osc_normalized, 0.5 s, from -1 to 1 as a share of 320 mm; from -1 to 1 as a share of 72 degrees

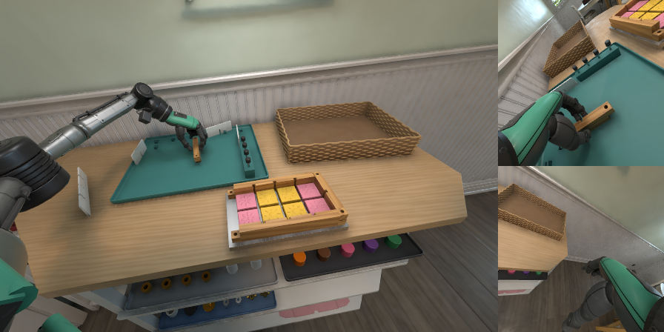R 444 -358 293, 0 0 -100, 100 0 0, 96, tips 15 -12 123, 21 106 124, 4 106 125, -13 107 122, -28 104 102. L 596 457 41, 3 -2 -100, -61 79 -3, 22, tips 15 -28 125, 24 -64 126, 6 -65 126, -10 -40 66, -22 -39 59. Base. Head 23 29. Camera 168 36 387, 70 35 -63, 39 -92 -8

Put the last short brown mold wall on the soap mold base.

[0.000, 0.000, 0.000, 0.000, 0.000, 0.000, -1.00, 0.000, 0.000, 0.000, 0.000, 0.000, 0.000, 0.000, 0.000, 0.000, 0.000, 0.000, 0.000, 0.000, 0.000, 0.000, 0.000, 0.000, 0.000, 0.000, 0.000, 0.000, 1.00, 0.002, -0.019, -0.007, -0.003, 0.014, -0.004, 0.000, 0.012, -0.004, 0.000, 0.000, 0.000, 0.000, 0.000, 0.000, 0.000, 0.000, 0.000, 0.000, 0.000]
